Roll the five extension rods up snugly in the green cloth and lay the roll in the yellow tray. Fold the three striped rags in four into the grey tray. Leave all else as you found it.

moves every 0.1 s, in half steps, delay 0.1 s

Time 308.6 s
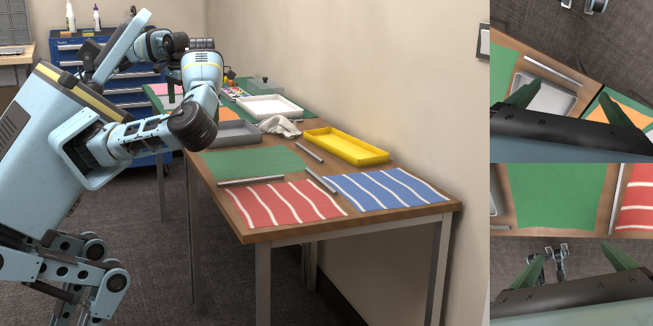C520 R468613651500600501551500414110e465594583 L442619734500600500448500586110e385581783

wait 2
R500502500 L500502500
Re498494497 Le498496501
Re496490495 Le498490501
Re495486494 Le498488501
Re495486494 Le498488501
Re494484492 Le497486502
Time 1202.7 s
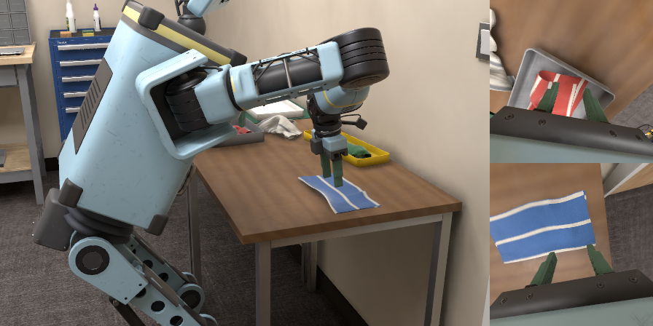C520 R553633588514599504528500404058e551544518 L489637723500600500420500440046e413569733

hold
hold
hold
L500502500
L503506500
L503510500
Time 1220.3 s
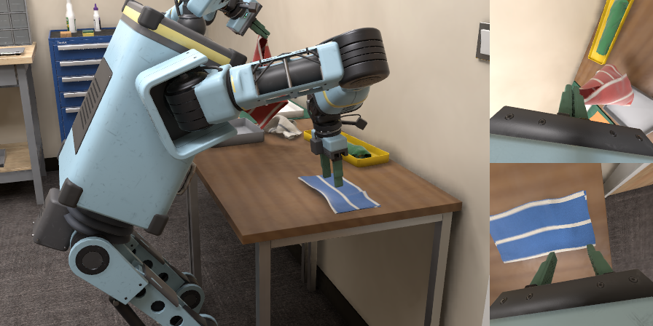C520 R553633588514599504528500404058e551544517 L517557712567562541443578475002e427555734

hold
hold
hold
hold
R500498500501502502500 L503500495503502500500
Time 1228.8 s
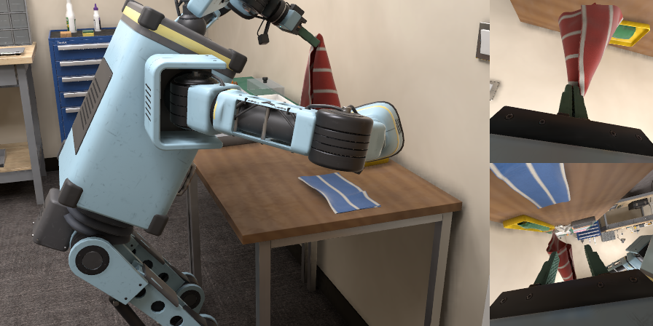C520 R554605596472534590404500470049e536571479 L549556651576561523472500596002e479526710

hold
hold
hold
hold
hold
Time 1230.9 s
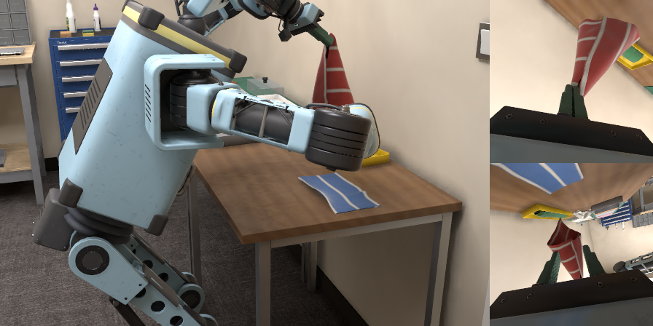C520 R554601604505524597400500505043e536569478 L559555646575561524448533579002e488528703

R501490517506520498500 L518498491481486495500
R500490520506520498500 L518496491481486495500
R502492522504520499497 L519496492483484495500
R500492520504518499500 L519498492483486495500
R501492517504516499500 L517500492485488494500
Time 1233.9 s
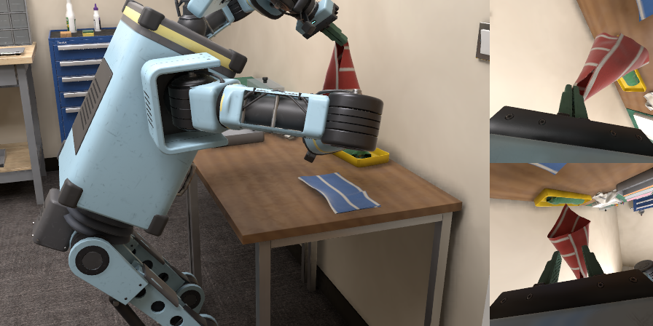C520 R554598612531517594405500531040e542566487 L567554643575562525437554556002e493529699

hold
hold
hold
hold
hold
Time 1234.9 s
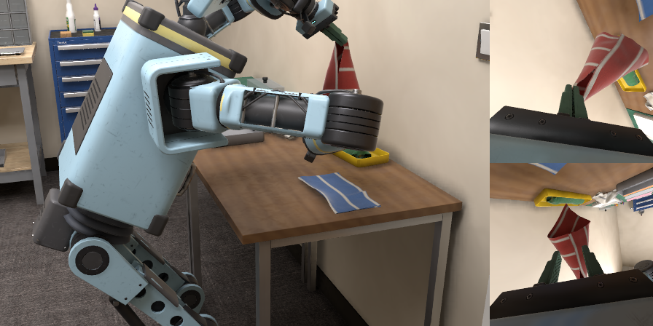C520 R554598612531517594405500531040e542566487 L567554643575562525437554556002e493529699

hold
hold
hold
hold
hold
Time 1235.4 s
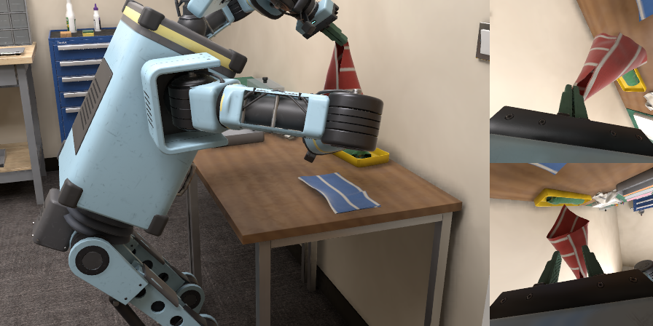C520 R554598612531517594405500531040e542566487 L567554643575562525437554556002e493529699

hold
hold
hold
hold
hold
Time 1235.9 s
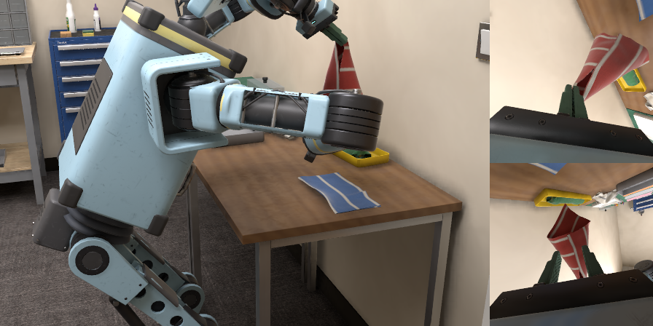C520 R554598612531517594405500531040e542566487 L567554643575562525437554556002e493529699

hold
hold
hold
hold
hold
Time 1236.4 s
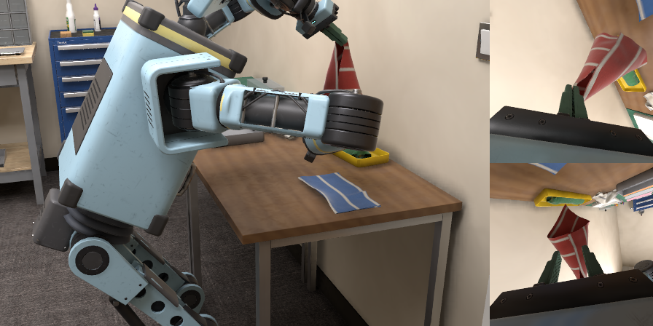C520 R554598612531517594405500531040e542566487 L567554643575562525437554556002e493529699

hold
hold
hold
hold
hold
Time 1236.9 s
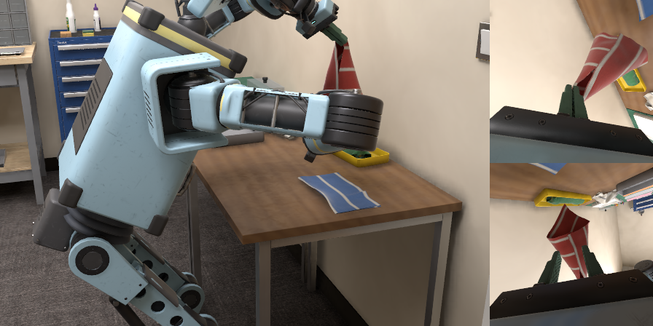C520 R554598612531517594405500531040e542566487 L567554643575562525437554556002e493529699

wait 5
L498500501497498500500
L497500502493496498500
L495500504489494496500
L495500507485494497500
L495500507482492496500
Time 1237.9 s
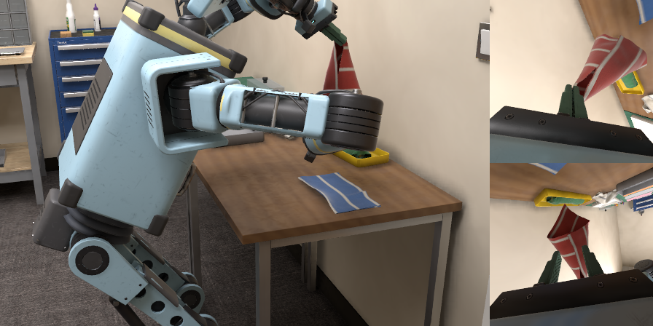C520 R554598612531517594405500531040e542566487 L566554644575562524436558550002e492530701

L495500507481492495500
L493500508481492495500
L493500508481492495500
L493500508481492495500
L495500507481492495500
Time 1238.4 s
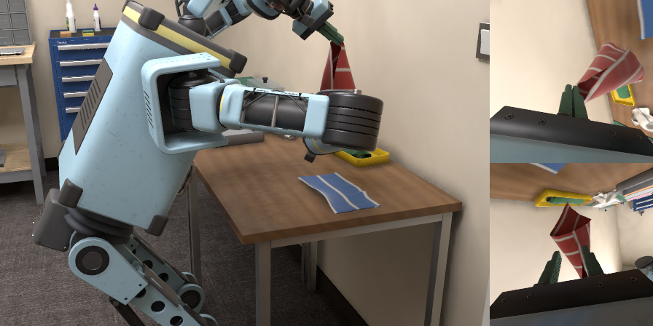C520 R554598612531517594405500531040e542566487 L564554646576562518436569534002e490534705

L495500507481490495500
L495500507481490495500
L495500507481492495500
L495500507479492493500
L495498507479492493500
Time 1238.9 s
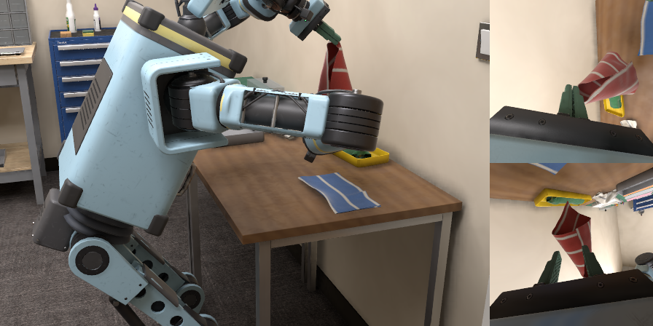C520 R554598612531517594405500531040e542566487 L563554648578561513437576516002e488537709

L495498507481492495500
L495500507481492495500
L495500507481492495500
L495498507481490495500e488506514
L498498507481490495500e490504510
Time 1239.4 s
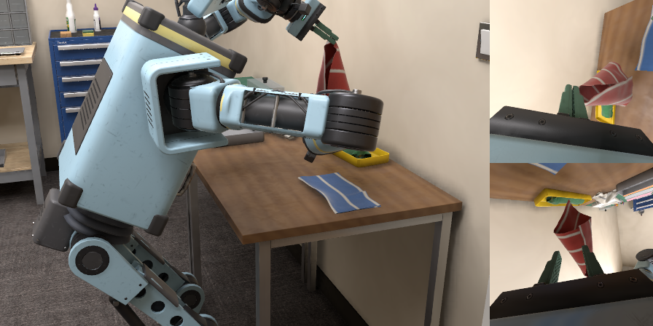C520 R554598612531517594405500531040e542566487 L561553649580559509441581497002e485540713

L497500505481492495500
R500500500 L497500505481492495500
L497500505481492495500
L498498504481492495500
L498500504481492495500
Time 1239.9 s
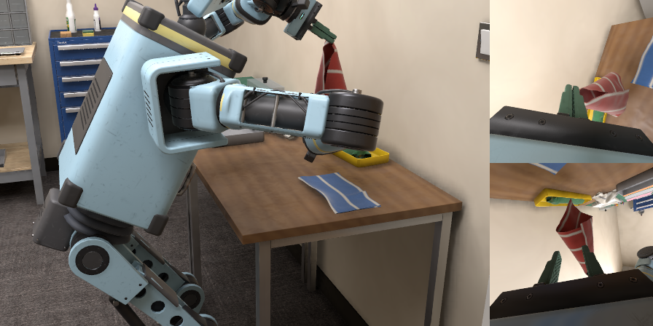C520 R554598612531517594405500531040e542566487 L560553651583556505446581478002e483543716

L498500504481492495500
L498498504481492495500
L497498502479494496500
L497500502479496499500
L497500502479496499500
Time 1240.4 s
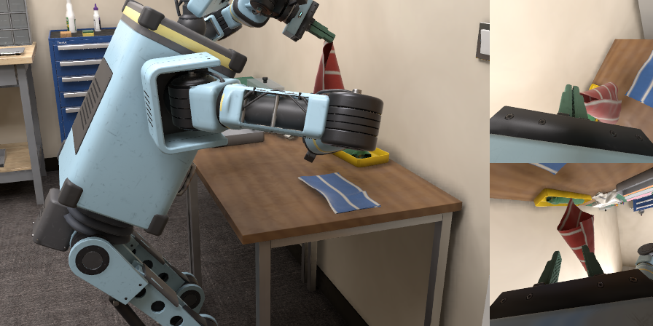C520 R554598612531517594405500531040e542566487 L560553652585553500452578459002e481547718

L498500501479496499500
L498502501479496499500
L498500504479496499500
L498500504476498499500
L498500501476498499500
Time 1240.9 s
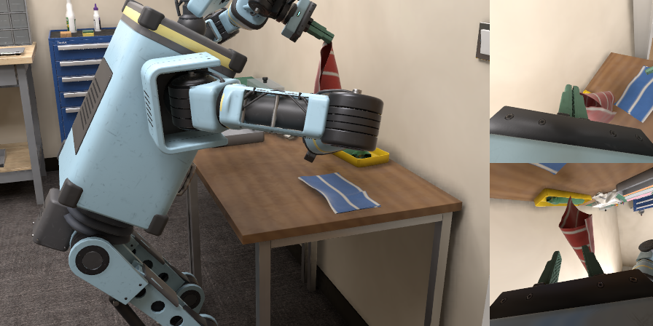C520 R554598612531517594405500531040e542566487 L559553652586551493454568443002e479551721

L498500501479496499500e487508510
L498500501479496499500
L498500501479496499500
L498500501479498499500
L498500501479498499500
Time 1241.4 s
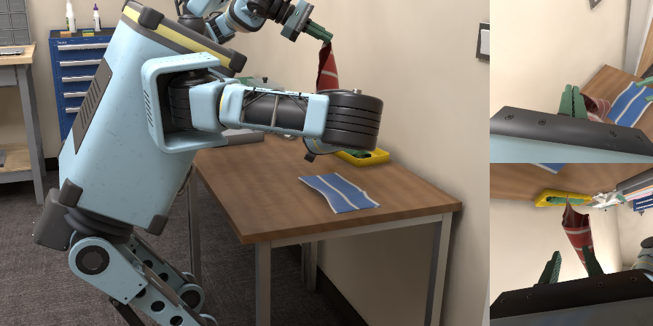C520 R554598612531517594405500531040e542566487 L559553653587548486457556429002e476555724

L498500501479496499500
L500500503479496499500
L498500501479496499500
L498500501479498499500
L498500501478498497500
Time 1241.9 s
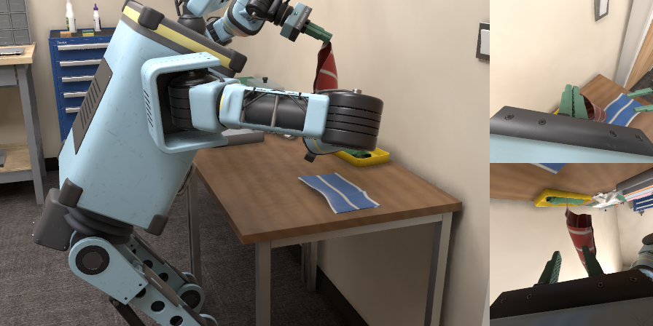C520 R554598612531517594405500531040e542566487 L558553653588543479460541418002e473559726

L500500503478496497500
L498500501477496500500
L500500500477496500500
L500500500479496499500
L498500501479498499500e487508505
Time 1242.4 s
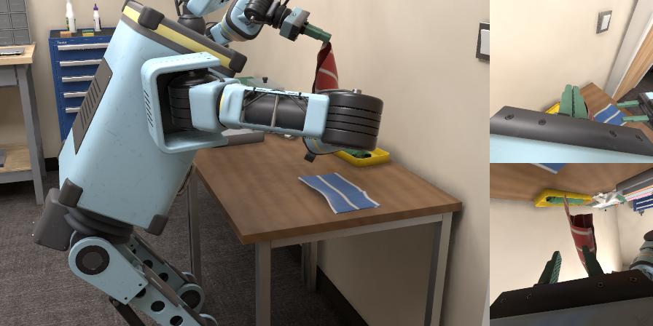C520 R554598612531517594405500531040e542566487 L558553653589537474464523410002e471564727

L498500501480498498500
L500500500483498498500
L500500500487498500500
L501500502490498500500
L500500500
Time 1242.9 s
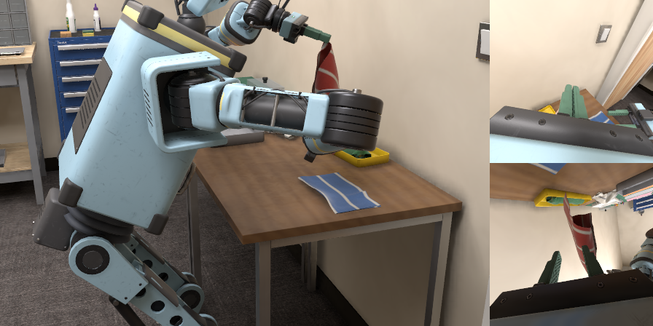C520 R554598612531517594405500531040e542566487 L558553653590532470466510407002e468566728

L500500500497500500500
hold
hold
hold
hold
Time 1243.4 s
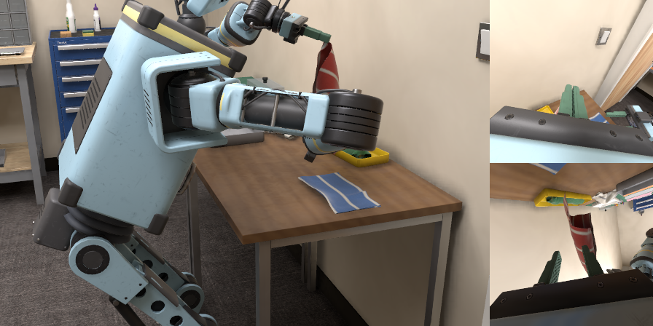C520 R554598612531517594405500531040e542566487 L558553653590531470466508406002e468567728

hold
hold
hold
hold
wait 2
R494506505
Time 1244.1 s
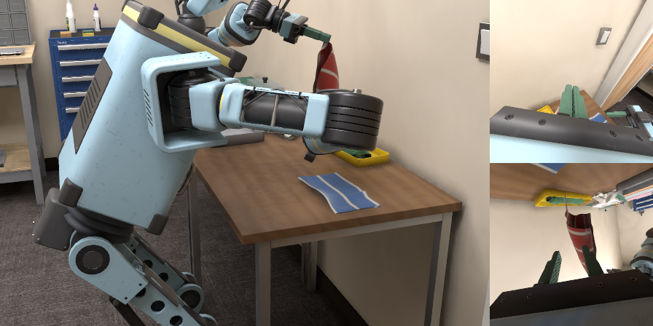C520 R554598612531517594405500531040e542566487 L558553653590531470466508406002e468567728

R486514511497500500500
R478524517
R476530524497498500500
R473532531497498502500
R473530537497498502500
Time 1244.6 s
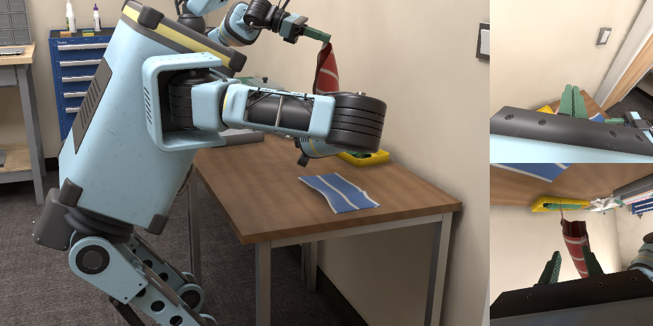C520 R548604617530519593405500531040e546569494 L558553653590531470466508406002e468567728

R475528540
R481524543497500500500
R487518548497504500500
R492514552499506498497
R494510553500506500500
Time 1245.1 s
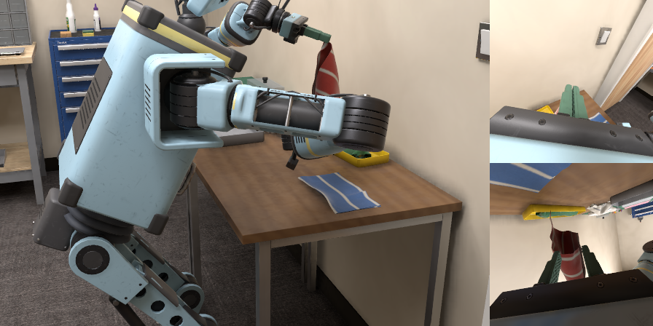C520 R544610630532521593405501532039e552573511 L558553653590531470466508406002e468567728

R495510555500506500500
R499510554500506500500
R502508554
R508508552500502500500
R514508550e504498550
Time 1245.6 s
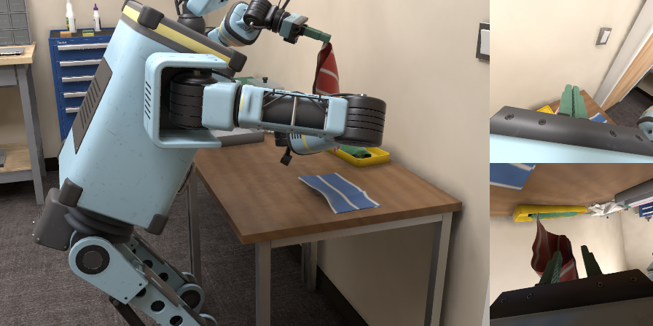C520 R544612644535521591407500536037e554577527 L558553653590531470466508406002e468567728

R520506548
R522504544
R519504534
R514502522
R507500509
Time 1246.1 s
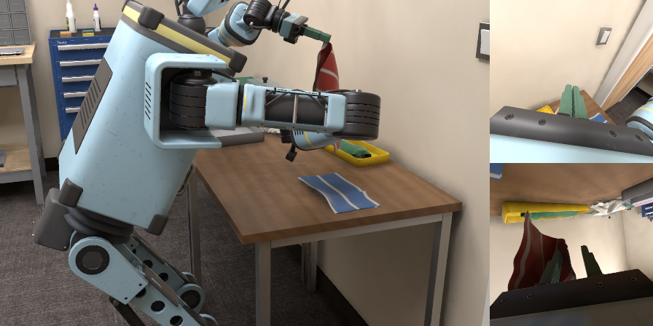C520 R549613655535521591407500536037e554577536 L558553653590531470466508406002e468567728

R502500503
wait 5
R500500500500500500463
hold
hold
hold
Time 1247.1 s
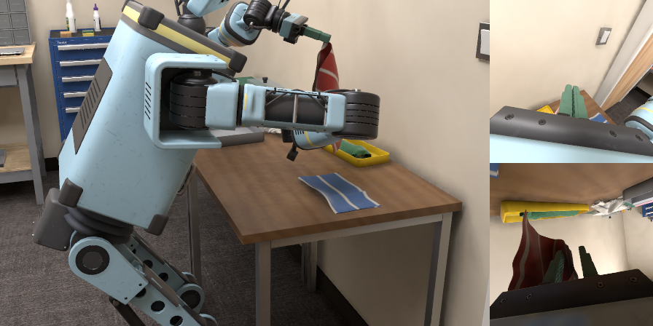C520 R549613655535521591407500536015e554577536 L558553653590531470466508406002e468567728

hold
hold
hold
hold
hold
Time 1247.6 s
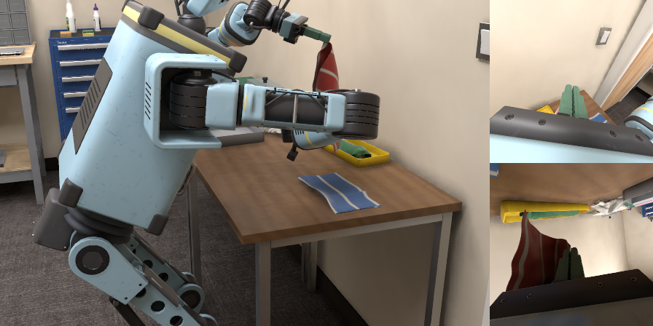C520 R549613655535521591407500536002e554577536 L558553653590531470466508406002e468567728

hold
hold
hold
hold
hold
R501500494498498501500 L498502501496498501500
